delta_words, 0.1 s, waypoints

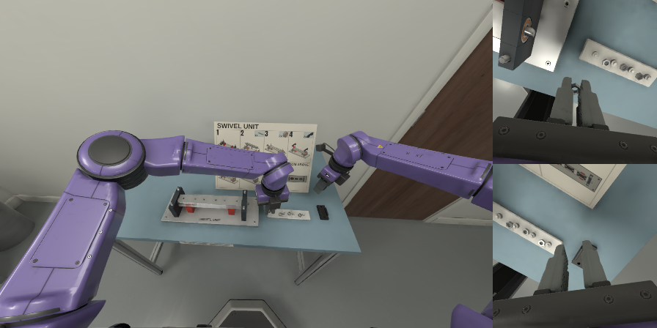R 280 507 377, -14 99 4, 79 9 60, 23. L 80 521 294, 2 100 0, 99 -2 14, 12. Base. Camera 1481, 0 71 71, 100 0 0

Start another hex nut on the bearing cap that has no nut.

R left 75 down 23 near 34 tipaway 2 ccw 34 tipright 6 open 5 L left 78 up 57 near 45 tipnear 2 ccw 19 tipright 1 close 12 B500500500
